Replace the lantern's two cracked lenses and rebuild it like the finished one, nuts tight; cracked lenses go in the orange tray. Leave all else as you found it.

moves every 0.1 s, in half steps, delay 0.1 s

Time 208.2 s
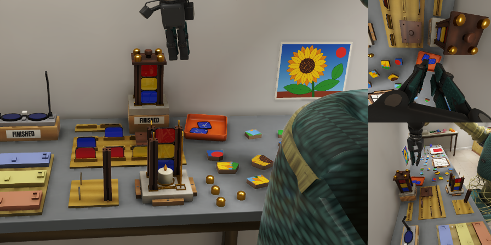C523 R496591583512597521506478597017e601532522

R399524479482482500500
R401534478480482499500
R405546480482484500500
R421560483485486499500
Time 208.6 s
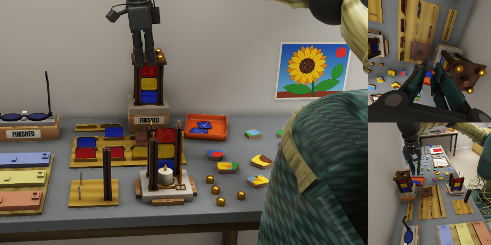C523 R475597579510599507493493600017e579544522

R444578488489490499500
R468592493496494500500
R488600496
R499602497
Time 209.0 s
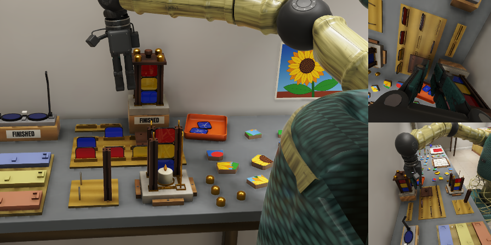C523 R464615577511599501486501599017e565558521

R501596498
R500584500
R502562501
R500536500
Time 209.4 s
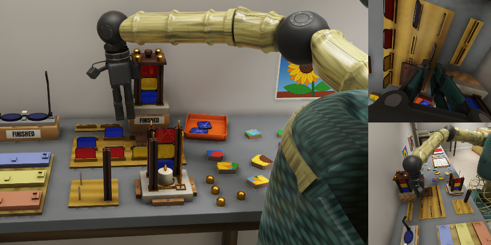C523 R464635577511599501486500599017e566567525

R501514498
hold
hold
hold
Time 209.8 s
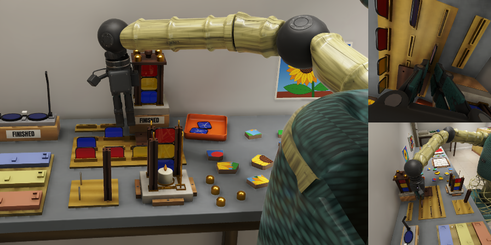C523 R464638577510599501486500599017e566569525

hold
R501508498
R501516498
R501512498
hold
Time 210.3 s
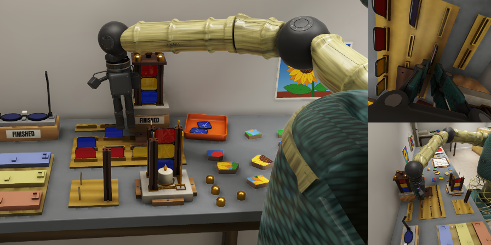C523 R464640576510599501486500599017e567570526

hold
R500500500500500500483
hold
hold
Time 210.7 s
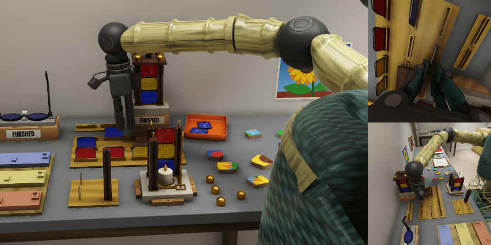C523 R464640576510599501486500599011e567570526

hold
hold
hold
R501474498
R502448496500502500500e500468491
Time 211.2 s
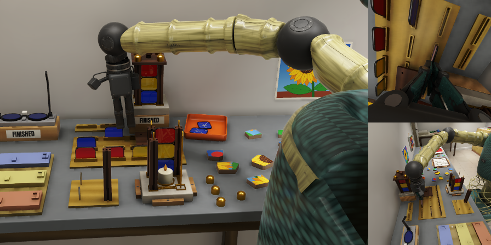C523 R464640576510599501486500599003e567570526

R511424483500512500500e513448491
R519414465500524500500
R530414448498540499500
R539424430498554499500
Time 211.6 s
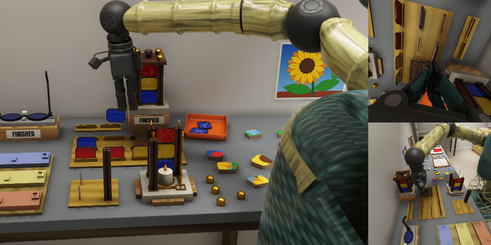C523 R467623571510599501499499600003e570560524

R544434419498560499500
R549442415497562501500
R550448411497562501500
R550454411498562499500
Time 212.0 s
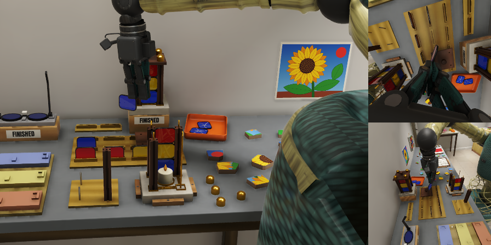C523 R476610554509600497542499591003e584543523

R551456409496562498500e564422474
R553460406496562500500e564422469
R553462406497562501500e564426465
R553466406498564499500e562430459
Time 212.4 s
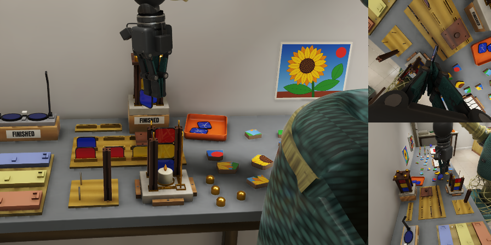C523 R487601534506600493578500563003e599526518

R553470406498562499500
R553478406498558499500
R549498415498542499500
R541518431498528499500
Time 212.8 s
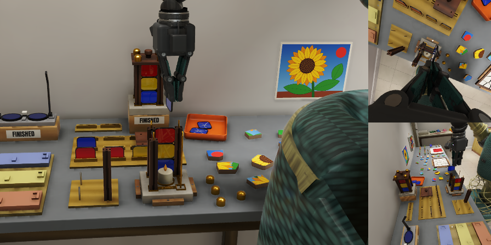C523 R499595513502600491597500524003e612511508

R522532460496514498500
R507536486
R501526498
R500510500500500500500
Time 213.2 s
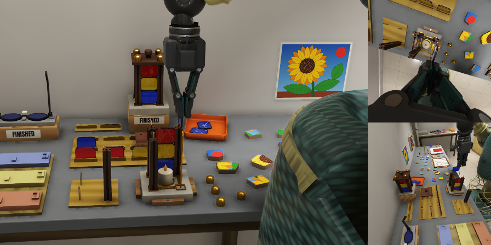C523 R503602506502599489599500515003e616507505

hold
hold
R501510498
R503520495
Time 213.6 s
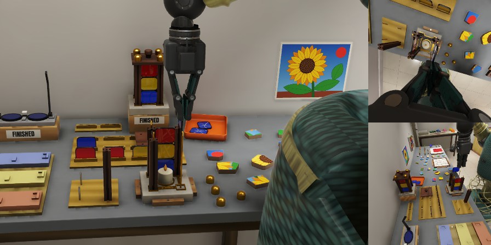C523 R503602506502599490599500515003e616507505

R501524494
R499522497
R500522500
R500524500
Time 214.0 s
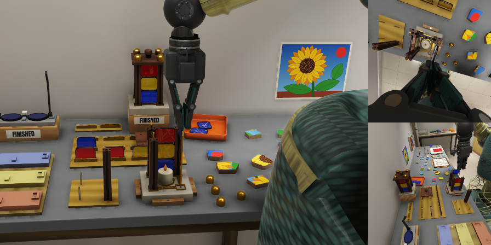C523 R503607505502599490599500515003e614509506

R500534500
R500546500
R500558500
R501566498
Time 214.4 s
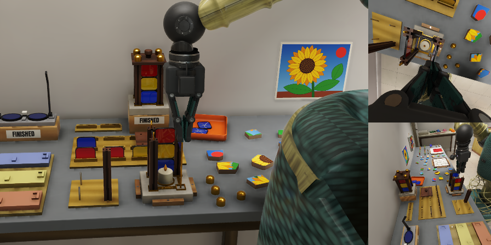C523 R503616505502599490599500515003e613511508

R501566498
R501564498
R500552500
R500536500
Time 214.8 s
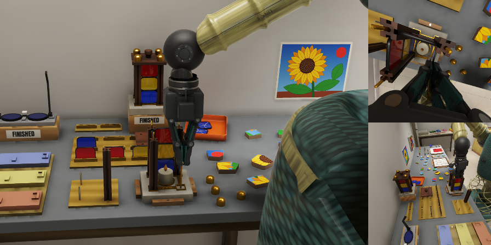C523 R503630505502599490599500515003e608516512

R500522500
R500516500
R500510500
hold
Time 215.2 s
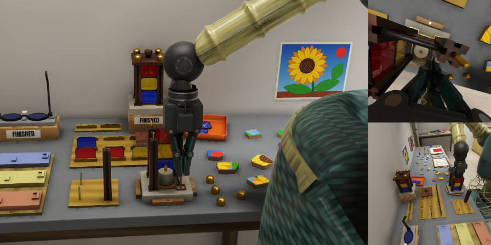C523 R503635505502599490599500515003e606518513

hold
R500500500500502500510
R500500500500502500508
R500498500500500500500
hold
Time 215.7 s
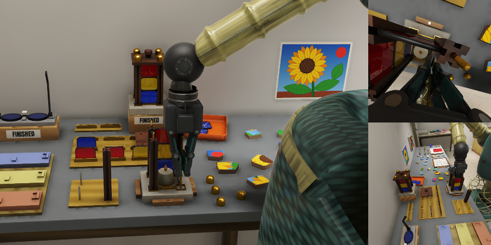C523 R503635505501599490599500514015e606518513

R500496500
R500476500
R500448500
R500422500
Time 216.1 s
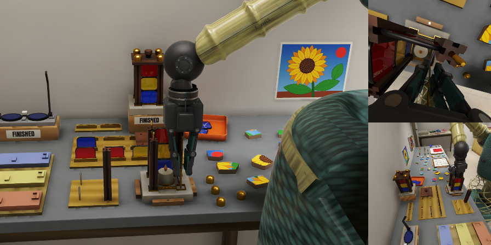C523 R503633505502599490599500515014e607517513

R498406499e526466475
R496404503e525466472
R493412505500498500503
R475436523500488500500
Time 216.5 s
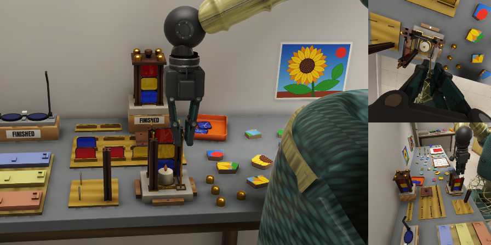C523 R503614505501599490599500515014e613510508

R454462544498476499500
R435490559499462497500
R426506568500448500500
R425516570502442501500
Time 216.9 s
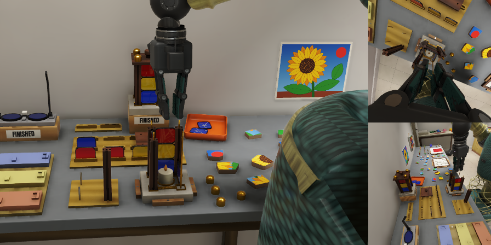C523 R494604514503599490595500531017e607514510

R427522571502440501500
R426528568502438501500
R426532568502440501500
R426532568502440501500
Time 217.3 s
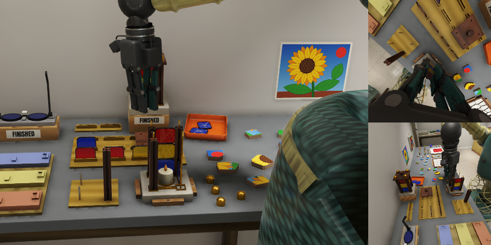C523 R479607529507599492572500569017e591529518

R426536568502438501500
R427542567502438501500
R431548564502438501500
R434556561502440501500
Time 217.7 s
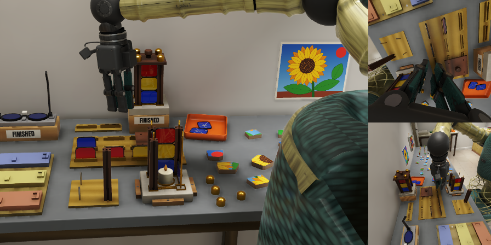C523 R463614544510599495535501594017e574546520

R439564555504442502500
R452574543504452502500
R464578532502466501500
R480564517502482501500
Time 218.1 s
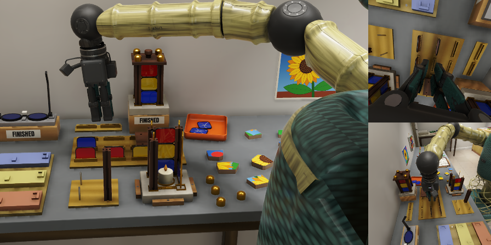C523 R451627556511599499495501600017e558562518

R493546505e493518501
R500522500
R501508498502498501500
hold
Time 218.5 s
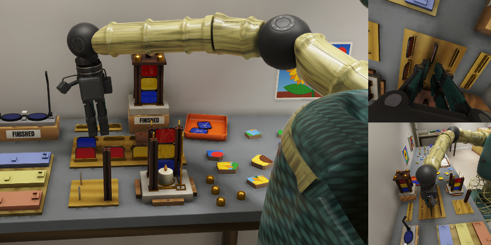C523 R449637558510599501487501599017e555568518

hold
R499508502
R497516501
R498514499
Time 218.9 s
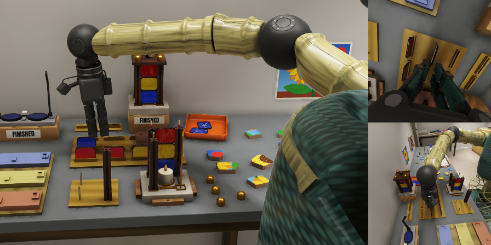C523 R448638559510599501486500599017e555568518

hold
hold
R500500500500500500483
hold
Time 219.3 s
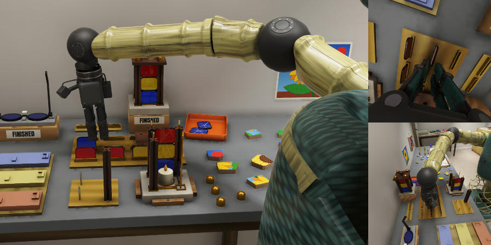C523 R448640559510599501486500599017e555569519

hold
hold
hold
hold
R500476500
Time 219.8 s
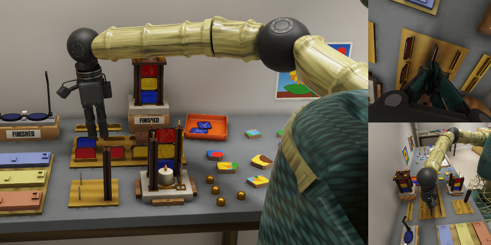C523 R448640559510599501486500599003e555569519

R503450499
R512424488
R526412475
R542412460
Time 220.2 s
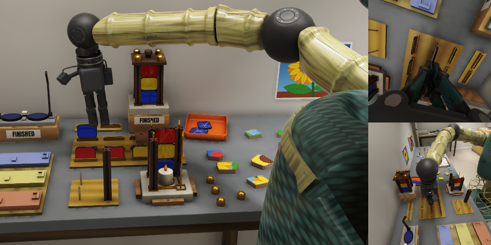C523 R450628557510599502486500599003e557564518

R554422449
R563430440
R568438435e578428505
R569444432
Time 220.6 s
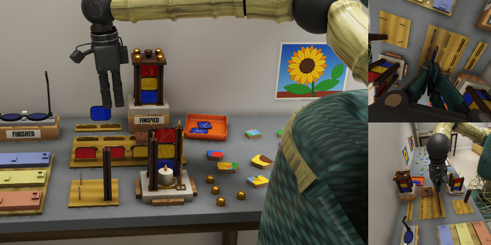C523 R462612545510599502486499599003e571548520

R571448433
R574452432
R575456430
R577460426
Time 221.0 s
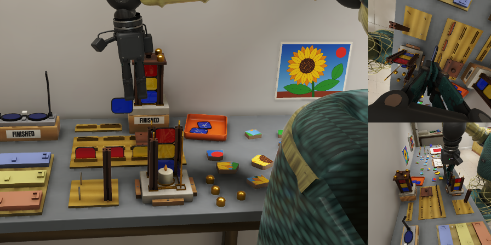C523 R477601531510600503486499599003e589534520

R575464425
R577470426
R577482426
R568506435
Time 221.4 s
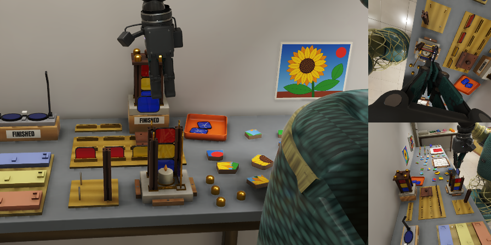C523 R494594515510600503486499599003e605525518

R554532449
R529544472496500498500
R510540489
R499524497
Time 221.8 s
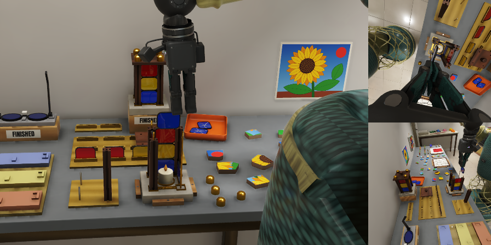C523 R503600506510599502486500599003e615523518

hold
hold
hold
R504512502
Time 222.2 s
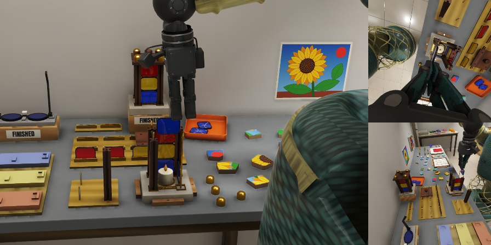C523 R503602505510599501486500599003e614524519

R505522503
R503524504
R499522502
R500522500
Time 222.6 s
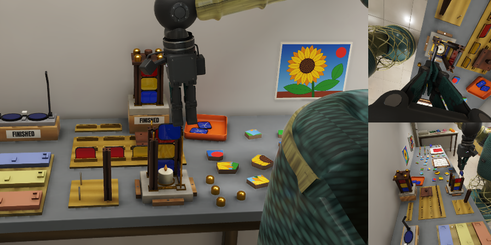C523 R503606506510599501486500599003e614525520

R501522498
R501534498
R500548500
R500560500
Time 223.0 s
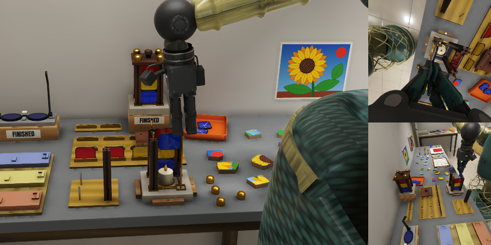C523 R503613506510599501486500599003e613528521

R501564498
R501566498
R500564500
R500550500
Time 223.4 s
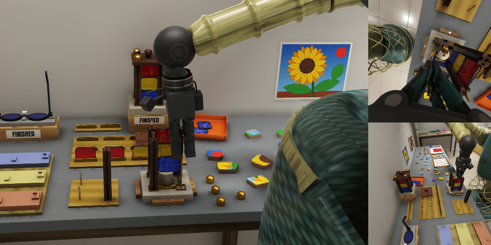C523 R503627506510599501486500599003e610533524

R500534500
R499524497
R496516498
R498508499
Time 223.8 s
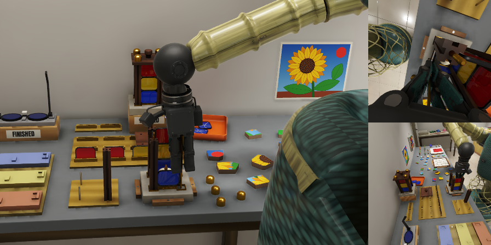C523 R503635506510599501486500599003e608537526

hold
hold
hold
R500500500500500500510
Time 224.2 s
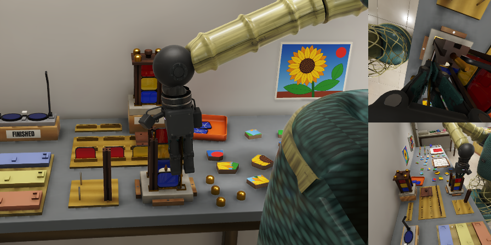C523 R503635506510599501486500599003e608537526

R500500500500500500508
hold
hold
hold
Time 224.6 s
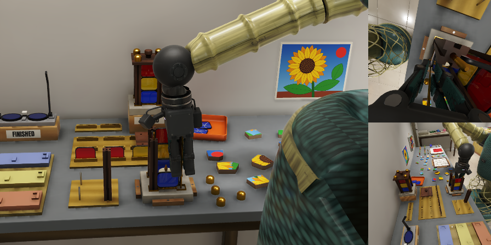C523 R503635506510599501486500599016e608537526

R500486500
R500462500
R500432500
R498410499
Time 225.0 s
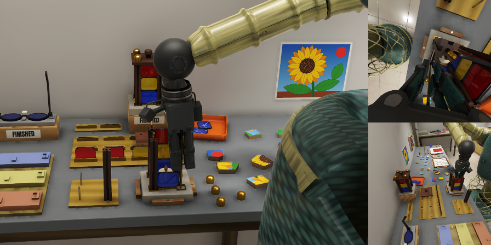C523 R503630506510599501486500599014e609536526

R499402502
R499402502500500500503
R499420520
R500444549
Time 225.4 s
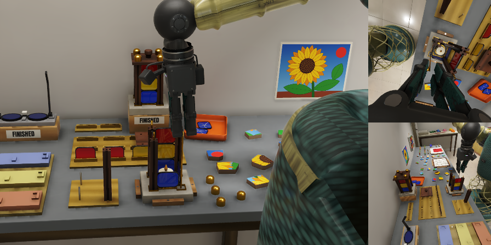C523 R503609506510600501486500599017e613527521

R500474576499500502500
R501500592500500504500
R501518598499500506500
R500530596499502506500
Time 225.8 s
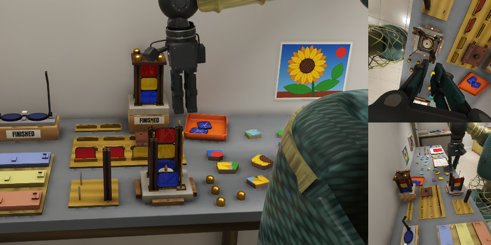C523 R504604523508600501486500599017e617529523

R500542591502502505500
R500552585502500505500
R501568574502500505500
R502582559500500504500
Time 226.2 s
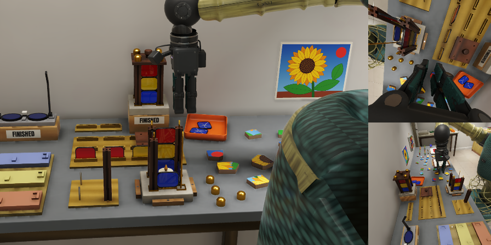C523 R504614543504600500487500599017e619538528

R500588540500500504500
R499588524502500505500
R499574511
R501552503
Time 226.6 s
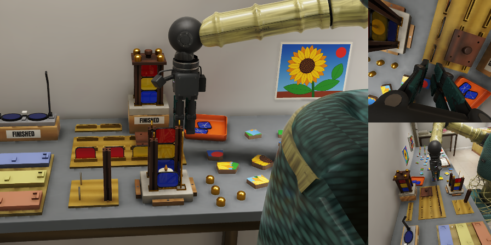C523 R504633551501600500487500599017e620549533

R499528497
hold
hold
hold
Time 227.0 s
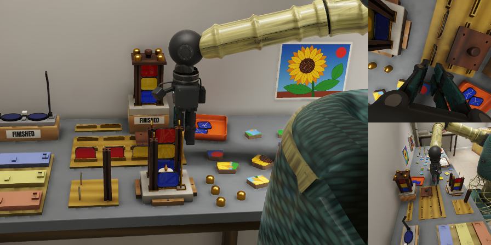C523 R504638551500600500487500599017e619552535

R500500500
R500504500
R498514499
R496524498
R496526498
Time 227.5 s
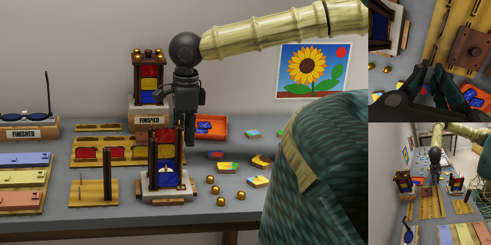C523 R504640551500600501487500599017e619553535

R500522500
R501512498
R501504498499500502500
hold
